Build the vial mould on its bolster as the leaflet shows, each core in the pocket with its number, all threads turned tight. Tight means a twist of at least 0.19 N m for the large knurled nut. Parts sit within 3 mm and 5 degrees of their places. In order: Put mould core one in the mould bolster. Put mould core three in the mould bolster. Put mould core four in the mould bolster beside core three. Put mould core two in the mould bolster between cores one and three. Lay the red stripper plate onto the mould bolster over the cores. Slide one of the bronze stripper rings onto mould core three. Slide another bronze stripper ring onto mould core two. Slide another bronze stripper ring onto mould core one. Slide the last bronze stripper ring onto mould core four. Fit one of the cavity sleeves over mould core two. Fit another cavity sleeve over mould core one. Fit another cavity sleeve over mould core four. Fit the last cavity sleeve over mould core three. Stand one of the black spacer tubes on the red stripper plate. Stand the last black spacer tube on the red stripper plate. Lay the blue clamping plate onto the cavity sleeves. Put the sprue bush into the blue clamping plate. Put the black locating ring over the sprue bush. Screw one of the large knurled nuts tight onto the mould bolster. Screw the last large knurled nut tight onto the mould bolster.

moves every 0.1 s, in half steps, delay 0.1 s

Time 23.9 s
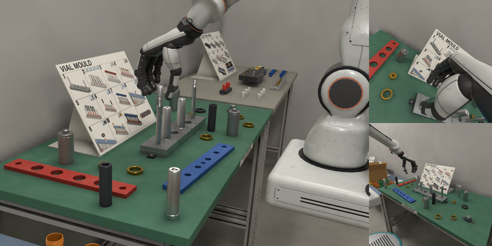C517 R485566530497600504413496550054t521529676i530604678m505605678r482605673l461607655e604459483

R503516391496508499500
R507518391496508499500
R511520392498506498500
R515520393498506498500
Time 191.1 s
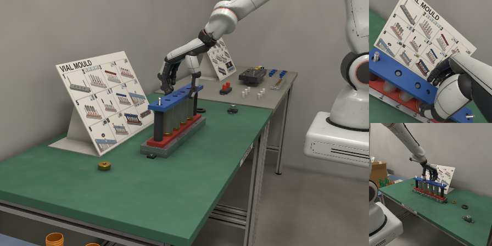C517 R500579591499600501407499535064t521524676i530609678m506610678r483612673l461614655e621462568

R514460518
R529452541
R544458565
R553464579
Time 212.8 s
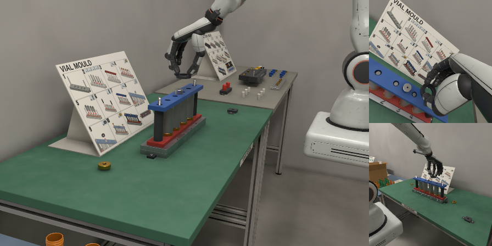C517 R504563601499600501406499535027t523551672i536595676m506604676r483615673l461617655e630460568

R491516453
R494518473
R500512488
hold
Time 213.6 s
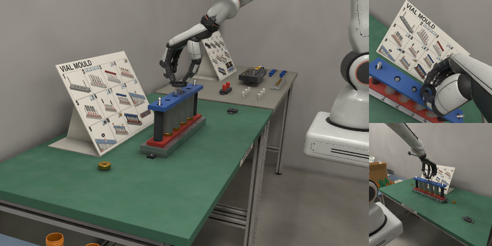C517 R501567589500600500406499535027t523551672i536595676m506604676r483615673l461617655e627460567

hold
R503498504
hold
hold
hold
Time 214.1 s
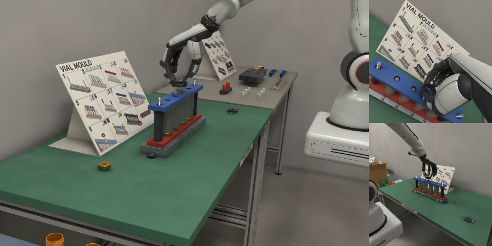C517 R501567589500600500406499535027t523551672i536595676m506604676r483615673l461617655e627460567

R506506499498500511500
R510516498498500521500
R510524498497500517500
R506526499
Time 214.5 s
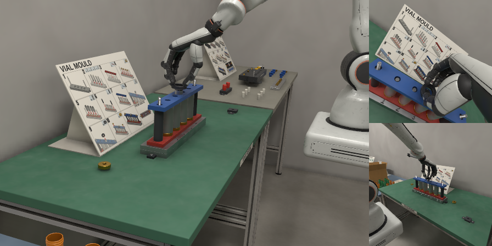C517 R502570589491600499407491535027t523551672i536595676m506604676r483615673l461617655e630460567

R502522500500500500500
R502518500
hold
hold
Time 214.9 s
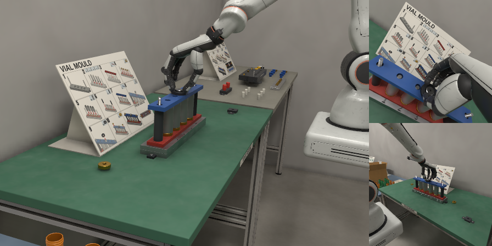C517 R502574589490599499407491535027t523551672i536595676m506604676r483615673l461617655e628460567

R502500502
Rt501508497i499496499m500495499
Rt500499500i500499500m500499500
Ri500501500m500501500r500501500l500501500
Rt500498500i500502500m500502500r500502500l500502500
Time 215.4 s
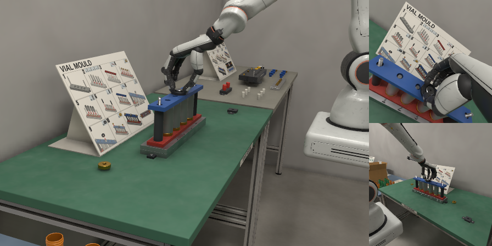C517 R502575589490599499407491535028t523551672i536595676m506605676r483615673l461617655e628460567

Rt500497501i500503500m500503500r500503500l500503500
Rt500496501i501503500m500503500r500504500l500503500
Rt499480503i499510501m500509501r500508500l500506500
Rt499471503i496511501m500509501l501504500
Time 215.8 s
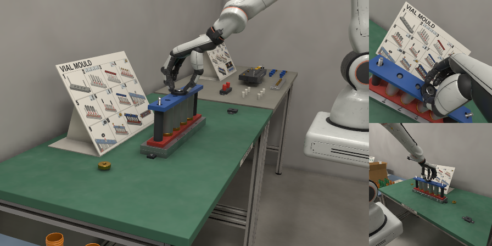C517 R502575589490599499407491535035t523547673i536599676m506608676r482619673l461622655e628460567

Rt499478503i495509501m500506501r500503500l501501501
Rt500491502i496504501m500500501r500499500l501500500
Rt500499501i498502501m500498501r500497500l500499500
Ri499501500m500496500r500496500l498502499
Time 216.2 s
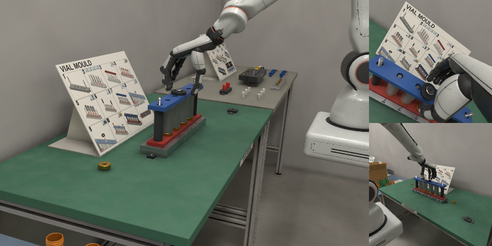C517 R502575589490599499407491535070t522521677i531610678m506615678r482623673l462624655e628460567

Rr500495500l498500499
Rm500498500r500495500l499498500
Rr500496500l500495500
Rr500496500l501494500
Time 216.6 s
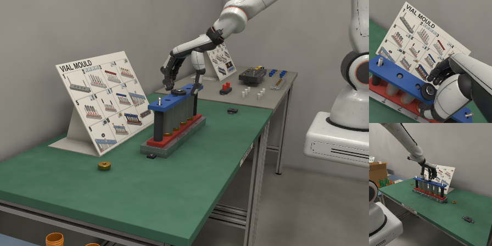C517 R502575589490599499407491535068t521522677i530611678m506612678r482617673l460623655e628460567

R497488495r500496500l501494500
R490470482l501495500
R476460462500502498500r500498500l500497500
R459468439
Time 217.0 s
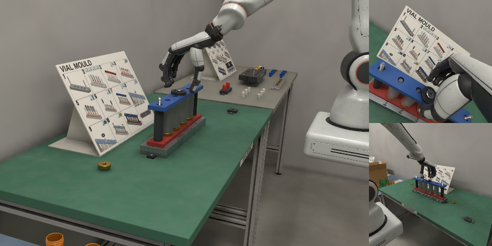C517 R500571586490599499407491535068t521522677i530611678m506612678r483613673l461615655e629460567

R443476422502502498500
R438480415501502496500
R440482412499502496500
R440484412500502498500
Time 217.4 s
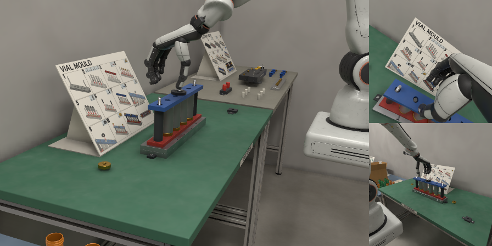C517 R488566569493600500407494537068t521522677i530611678m506612678r483612673l461615655e621462565

R440492414500502500500
R443510418500502498500
R446534423500502498500
R451556430
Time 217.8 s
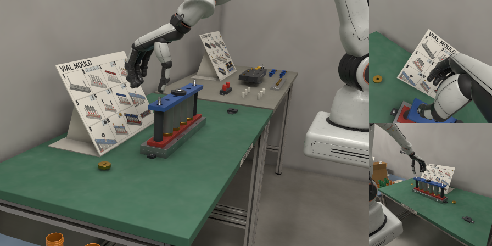C517 R475566550496600500408496539068t521522677i530611678m506612678r483612673l461615655e607467559

R457568437498502500500
R459572437498502500500
R457570439
R457572437500502500500
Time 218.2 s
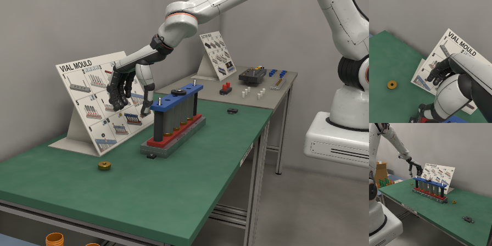C517 R464581535498600500409498541068t521522677i530611678m506612678r483612673l461615655e592476552

R457572439
R457572437
R462566444498502502500
R469560457
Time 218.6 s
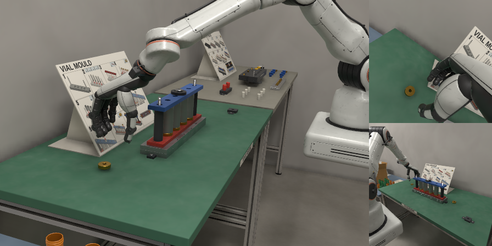C517 R455598522499600501409499542068t521522677i530611678m506612678r483612673l461615655e579490543

R478550470
R488538482498500502500
R495520493
R500508500
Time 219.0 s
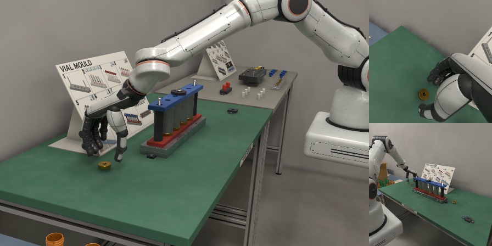C517 R450608515500600500410500543068t521522677i530611678m506612678r483612673l461615655e572501539

R502498502500500500500
hold
hold
hold
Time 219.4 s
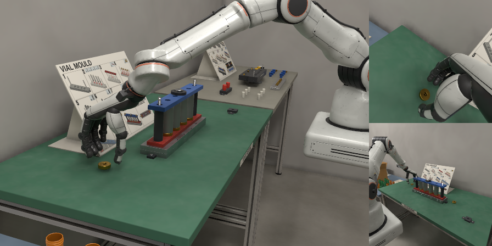C517 R450608515500600500410500543068t521522677i530611678m506612678r483612673l461615655e571502538

R502514502t500505500i500495500m500494500r500494500l500494500
R502528502500500502500t500511500i500489500m500489500r500488500l500488500
R503530504t500511500i500488500m500488500r500488500l500487500
R502520502t500511500i500488500m500488500r500487500l500487500
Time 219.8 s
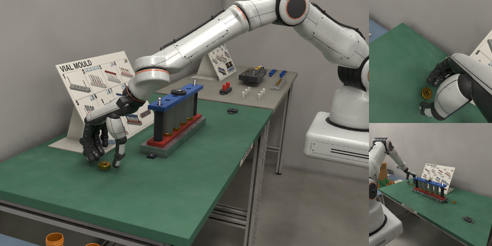C517 R450613515499600500410499543052t522530677i530603678m506603678r483603673l461605655e571504538

Rt500510500i500488500m500488500r500488500l500489500
R502502500t500510500i500495500m500495500r500494500l500495500
Rt500504500i500495500r500496500l500497500
Rt500500499i500499500m500499500r500497500l500497500
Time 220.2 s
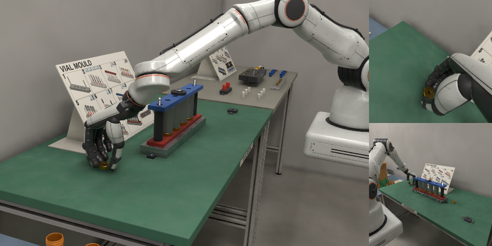C517 R450615515499600500410499543029t521541677i530591678m506592678r483591673l461593655e570505538

Rt500505498i499496499m500497499r500495500l500495500
Rt501511497i499495498m500496499
Rt501509498
Rt501510498
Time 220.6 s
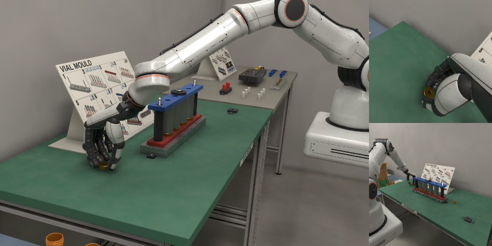C517 R450615515499600500410499543027t522542676i530589678m506591678r483586673l461588655e570505538

Rt500509498i500495499
Ri500494499m500496499
Rt500509498r500499500l500499500
R503494504
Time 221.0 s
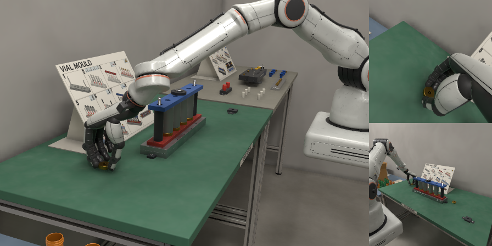C517 R450615515499600500410499543026t522543676i530589678m505591678r483585673l461588655e570505538

R507476507498498500500
R513454512498494500500
R525432524500488500500t500511497i500494498m501495498
R538422537500482500500t501512497i500493498
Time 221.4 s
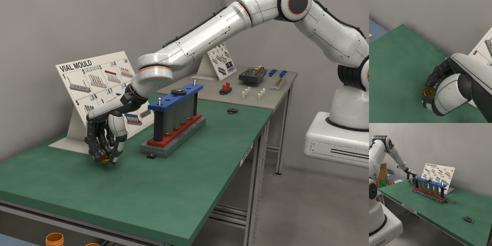C517 R452609517499600500408499540026t521543676i530589678m505591678r483585673l461587655e572501539

R546416546500478500500t501514497i499492498m500494498
R551414551500476498500t501515496
R553414553500476498500i499491498r500499500l500499500
R553414553500476498500
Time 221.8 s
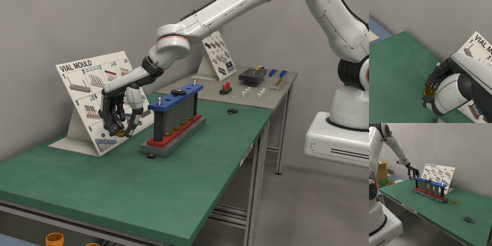C517 R461591527498600500403498524025t522543676i530589678m505591678r483585673l460587655e584484548

R553416551500476498500
R553418553500476498500
R556424554500474498500t500513497i500492497
R558432558499472496500
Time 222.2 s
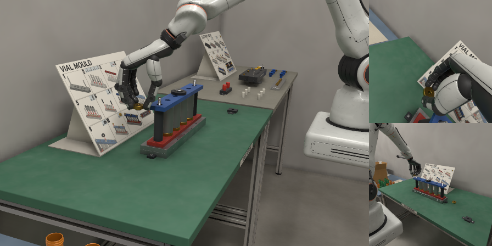C517 R473574538497600500400497506025t522543676i530589678m505591678r483584673l460586655e599471556

R556454556499474496500
R551474551500476498500
R540494539500482498500
R526508525499488496500
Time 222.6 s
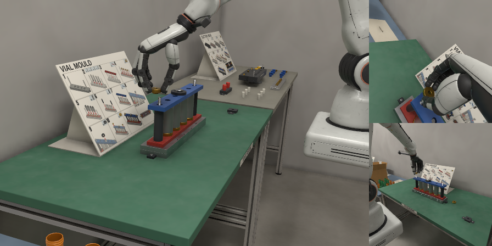C517 R484566549497600500401498487025t521543676i530588678m505590678r483584673l460586655e613464563

R513512512499494496500
R505504505
hold
hold
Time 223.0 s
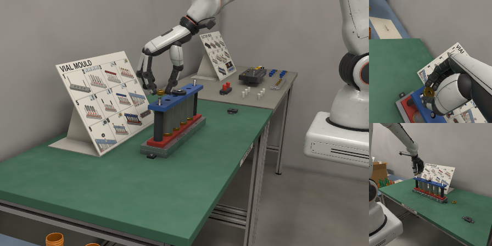C517 R486568551499600500401499483025t521543676i530588678m505590678r483584673l460586655e614464564

hold
R502500500502500502500
R502502500
R504506499502500502500
R504508501
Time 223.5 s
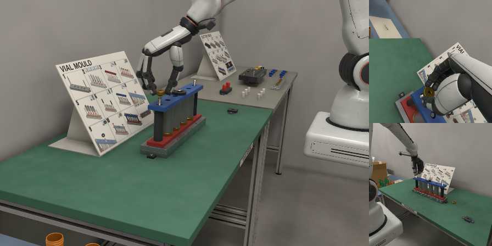C517 R486568551499600501401499483025t521543676i530588678m505590678r483584673l460586655e614464564

R502508502
R502508502
R502510502
R504510501
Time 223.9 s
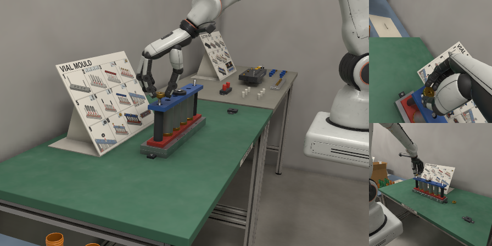C517 R486570551498600502401499483025t521543676i530588678m505590678r483584673l460586655e613464564

R502508502
R502508502
R502508502
R502506502
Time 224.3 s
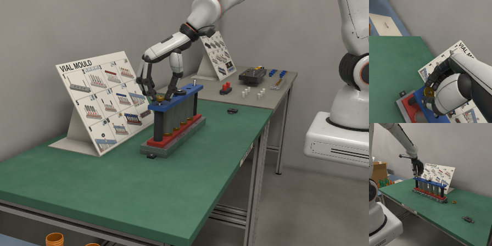C517 R486573551498600502401499483025t521543676i530588678m505590678r483584673l460586655e612465564

Rt501512497m501493498
hold
hold
R500500502498500498500t501508498i499496499m500496498
R494502501t500502500i500499500m500499500
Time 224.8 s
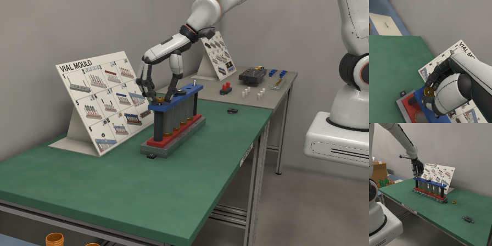C517 R486574551498600502401499483025t521543676i530588678m506590678r483584673l460586655e612465564

R486502501498500498500t500499500i500501500m500501500r500501500l500501500
R479504498i500503500m500503500r500502500l500502500
R473504485t500502499m500504500r500503500l500503500
R469502469t499505499i500503500m500503500r500503500l500503500
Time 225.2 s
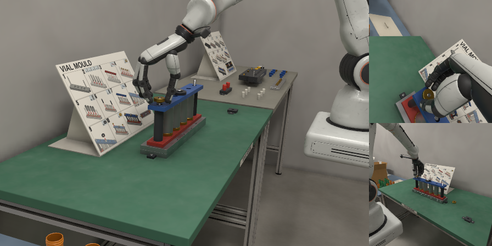C517 R483574551500600500401500483038t521531678i530590677m506592678r483585673l460588655e608466564

R463500467t500506498i500507500m500506500r500509500l500509500
R457498480t500505498i500512501m500511500r500512499l500514500
R458496502t497500498i500514501m500512500r500519500l500516500
R463496520t496497498i500509500m500508500l500513500
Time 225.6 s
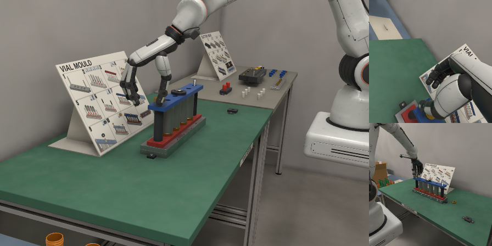C517 R475575545500600500401500483050t524530677i530600678m506602678r483597672l460601655e602469562

R475496536t495497499
R491496545t492496500
R511498545t491493500
R530502539t492490501
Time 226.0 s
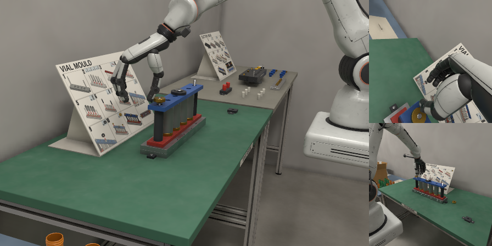C517 R470574552500600500401500484052t523534675i530607678m506607678r483608673l460611655e598471564

R543504520t495487501
R547502503t499487502
R541500482t502491502
R530498467t504496501
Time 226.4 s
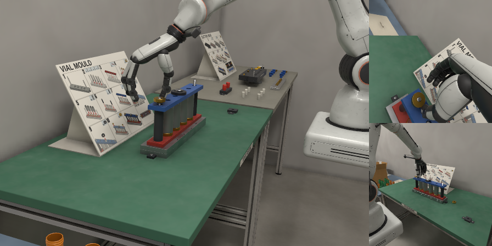C517 R478575555499600500401499483064t516521676i530607678m506607678r483608673l460611655e603468565

R513498461t505503500
R496498462t504506500
R480498469t504508500
R465498480t503510500
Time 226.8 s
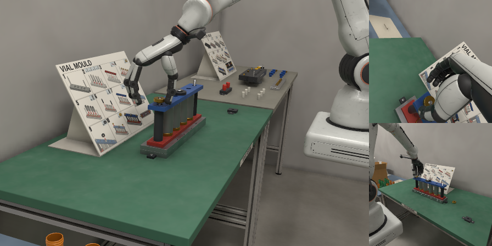C517 R479575547499600500401499483067t521519677i530607678m506607678r483608673l460611655e606467563

R459498500t501510500
R461496520t499510499
R475496536t496507499
R489496547t493503499
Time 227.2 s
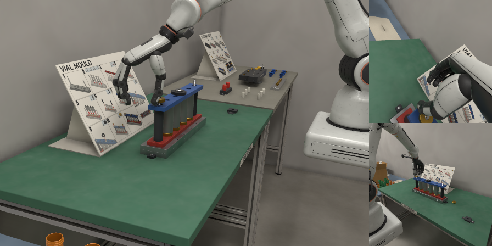C517 R471575547500600500401500484055t528530676i530607678m506607678r483608673l460611655e599471562

R509498545t492498500
R528500539t493494500
R541502522t495491501
R546502505t498488502
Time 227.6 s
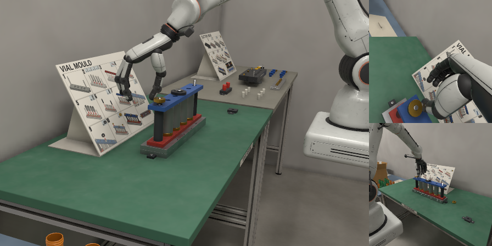C517 R473574555499600500401499483050t518536675i530607678m506607678r483608673l460611655e600470565

R544502483t501487502
R532500467t505490501
R514498458t507495501
R496498458t508500500
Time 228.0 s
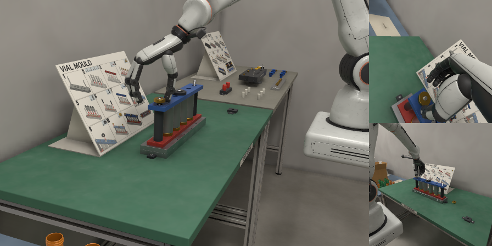C517 R480575551499600500401499483066t516519677i530607678m506607678r483608673l460611655e606467564

R479498467t506504500
R466498482t503506500
R462498502t501507500
R465498519t499507499
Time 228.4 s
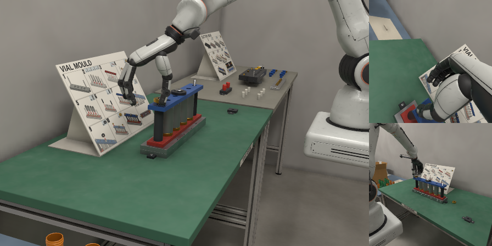C517 R475575545500600500401500483066t525520677i530607678m506607678r483608673l460611655e602469562

R476496535t496507499
R491496547t492505499
R509498547t489500500
R529502541t489495500
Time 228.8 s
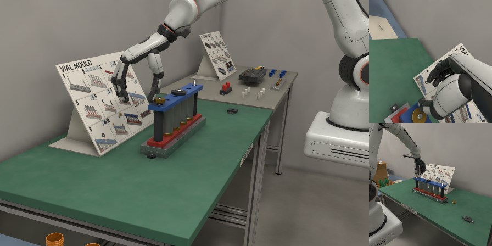C517 R470574551500600500401500484052t527534675i530607678m506607678r483608673l460611655e598471563

R541502522t492490501
R548500505t496488502
R544500483t500488502
R533500469t504491501
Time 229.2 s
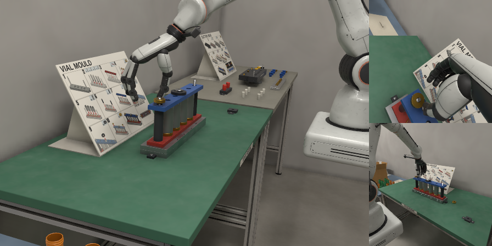C517 R478575555499600500401499483058t514527676i530607678m506607678r483608673l460611655e603468565

R514500458t507495501
R498500458t508500500
R479498467t506504500
R466496482t504507500
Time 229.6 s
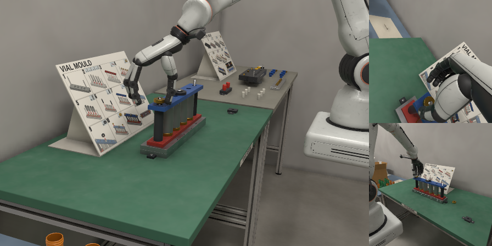C517 R479575547499600500401499483068t521518677i530607678m506607678r483608673l460611655e605467563

R462498502t501508500
R463496520t499509499
R476496535t496509499
R491498547t492505499
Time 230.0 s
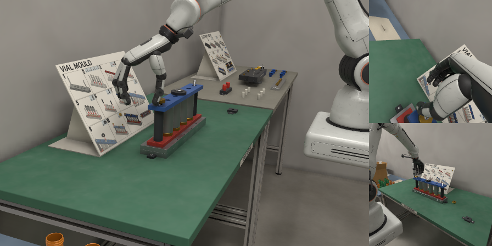C517 R471575547500600500401500484059t530527677i530607678m506607678r483608673l460611655e599471562

R511498547t490500500
R528500539t491495500
R541500520t494491501
R548500505t498488501
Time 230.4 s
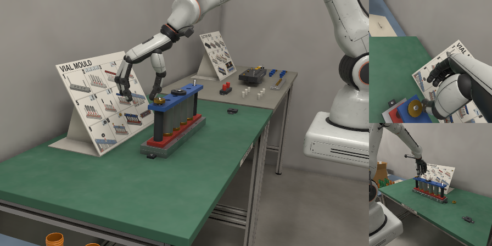C517 R473574555499600500401499483051t518535675i530607678m506607678r483608673l460611655e600470565

R546502485t501488502
R535500471t505490502
R520498476t507495501
Rt508500500
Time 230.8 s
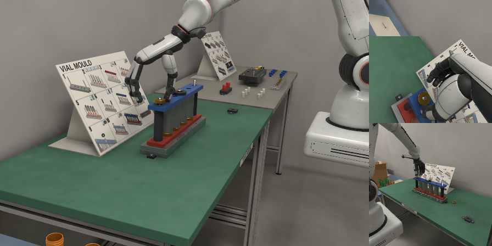C517 R480575552499600500401499483066t516520677i530607678m506607678r483608673l460611655e606467564

Rt505503500
Rt503504500
R504498499t502505500
R499498484t501505500
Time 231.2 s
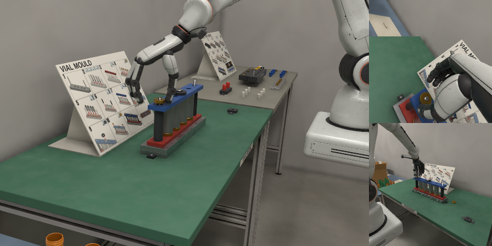C517 R481575551499600500401499483065t522521677i530607678m506607678r483608673l460611655e606467564

R491498467t501505499
R477498468t500507499
R465498480t500508499
R459498500t499508499
